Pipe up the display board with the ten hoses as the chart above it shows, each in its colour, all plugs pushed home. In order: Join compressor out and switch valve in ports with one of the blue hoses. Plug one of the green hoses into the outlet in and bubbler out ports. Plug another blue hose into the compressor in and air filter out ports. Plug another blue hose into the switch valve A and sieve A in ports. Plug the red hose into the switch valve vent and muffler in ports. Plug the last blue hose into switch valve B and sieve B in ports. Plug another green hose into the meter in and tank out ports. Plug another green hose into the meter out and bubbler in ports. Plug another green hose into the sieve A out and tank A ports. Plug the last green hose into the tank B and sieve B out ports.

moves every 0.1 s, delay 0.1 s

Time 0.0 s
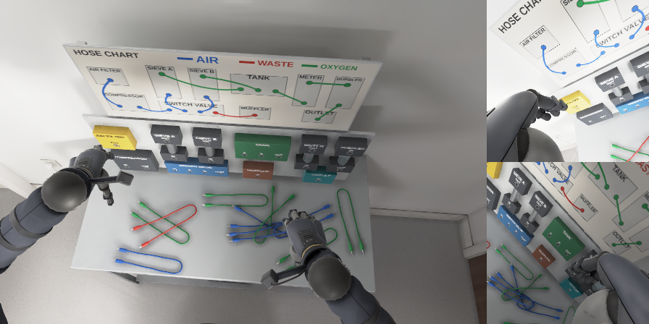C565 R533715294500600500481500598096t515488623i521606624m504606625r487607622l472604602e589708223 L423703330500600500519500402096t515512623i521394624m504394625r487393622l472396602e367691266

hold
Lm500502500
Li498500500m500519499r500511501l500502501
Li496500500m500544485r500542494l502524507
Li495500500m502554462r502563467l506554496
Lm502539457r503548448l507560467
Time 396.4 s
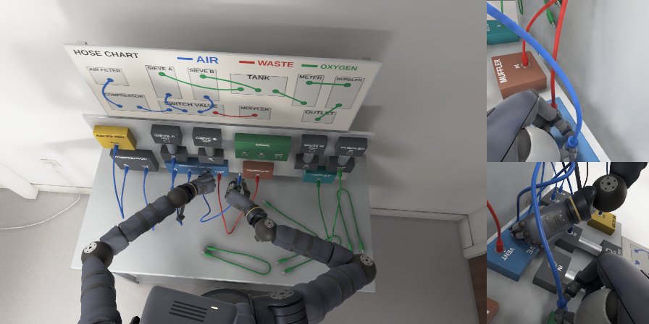C565 R499800367507527596400500507002t515534623i516556626m507545563r490543556l478542551e593789292 L463840386485563576402479499000t509465624i517445626m507455563r490457556l478458551e389791300

L500499502500499500500
L500499501
L500499500500500499500
hold
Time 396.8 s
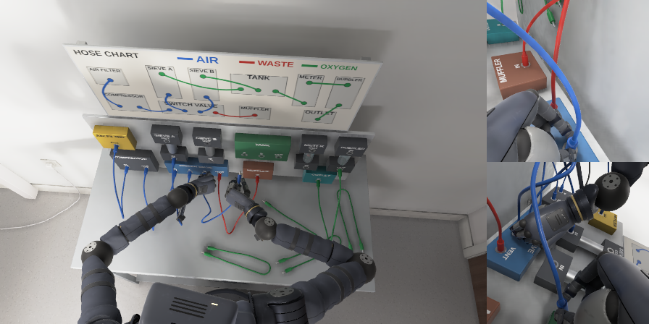C565 R499801368507528596400500507002t515534623i516556626m507545563r490543556l478542551e593789292 L463840386485563576402479498000t508465624i517445626m507455563r490457556l478458551e388791300

hold
hold
hold
hold
hold
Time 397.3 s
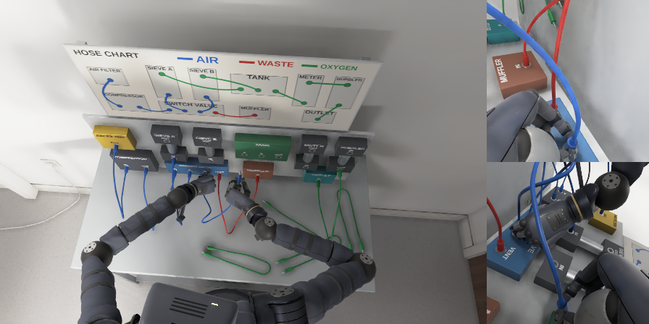C565 R499801368507528596400500507002t515534623i516556626m507545563r490543556l478542551e593789292 L463840386485563576402479498000t508465624i517445626m507455563r490457556l478458551e388791299

hold
hold
hold
hold
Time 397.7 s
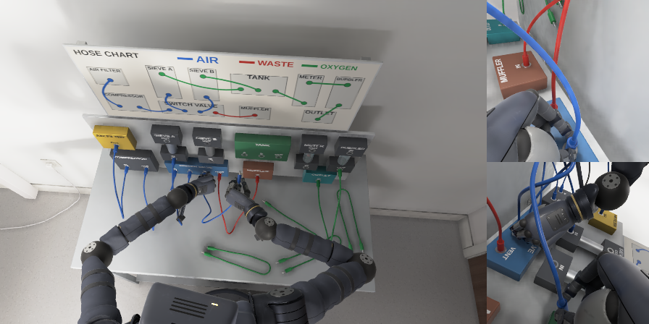C565 R499801368507528596400500507002t515534623i516556626m507545563r490543556l478542551e593789292 L463840386485563576402479498000t508465624i517445626m507455563r490457556l478458551e388791299

hold
Rt504527488
hold
hold
hold
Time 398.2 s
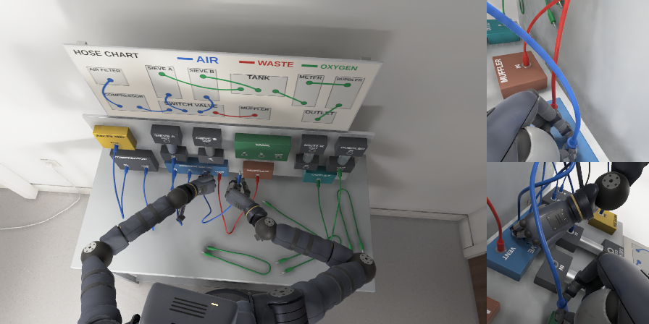C565 R499801368507528596400500507002t515534623i516556626m507545563r490543556l478542551e593789292 L464840386485563576402479498000t508465624i517445626m507455563r490457556l478458551e388791299

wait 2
Lt511470487i505529485
Lt505485495i502515494
Lt500501500i499500500
Lt500502500i500499500
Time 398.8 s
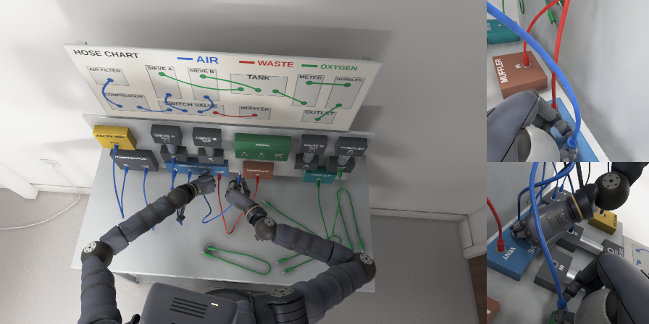C565 R499801368507528596400500507002t515534623i516556626m507545563r490543556l478542551e593789292 L464840386485563576402479498001t508465624i517444626m507455563r490457556l478458551e388791299

Lt500502500i500498500
Rt505528488 Lt500503500i500497500
Lt502507500i499492499m500501503r500502502l500501502
Lt505507500i499489498m500502504r500501504l500501503
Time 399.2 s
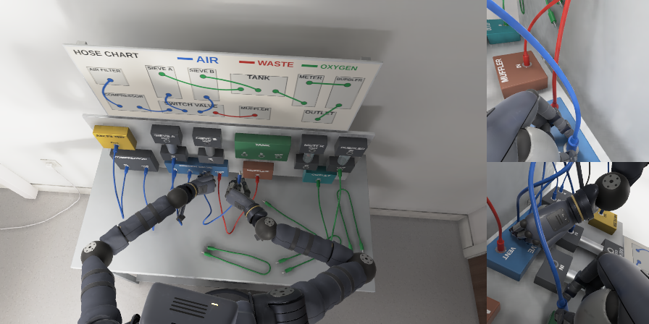C565 R499801368507528596400500507002t515534623i516556626m507545563r490543556l478542551e593789292 L464840386486563576402479499007t508469624i516440626m507455563r490457556l478458551e388791300

Lt506505500i499491499m500503505r500502507l501502506
Lt504502500i499496500m499500506l500501504
Li500500501m499499506r500500503
Lt501500500i500502500m500500503r500500502l500500502
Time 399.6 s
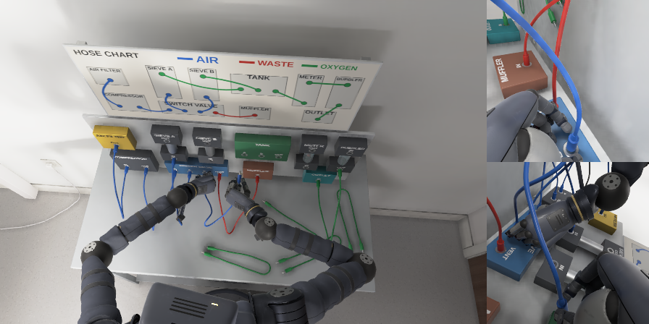C565 R499801368507528596400500507002t515534623i516556626m507545563r490543556l478542551e593789292 L463840386486563576402479498016t514475624i515430625m506457570r490459563l478460556e388791300

Li500502500m500500502r500500502
L500500500500502500500m500500502r500500502
L499500499500504500500r500500502l501500501
L498499499500505500500t501500500m500499501r500501501
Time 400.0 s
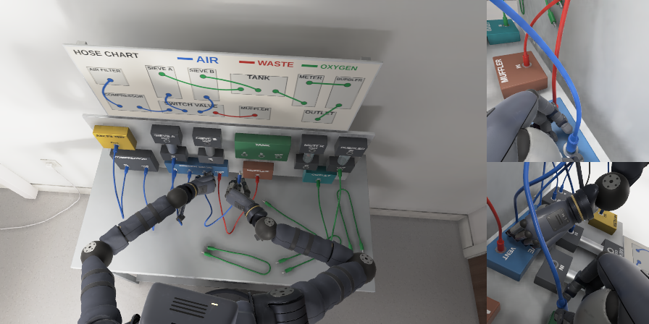C565 R499801368507528596400500507002t515534623i516556626m507545563r490543556l478542551e593789292 L464840386486563576402479500016t514475624i515431625m506457573r490459565l478460558e388791300

L498499499501506500500
Ll500501501
L500500499500502500500
hold
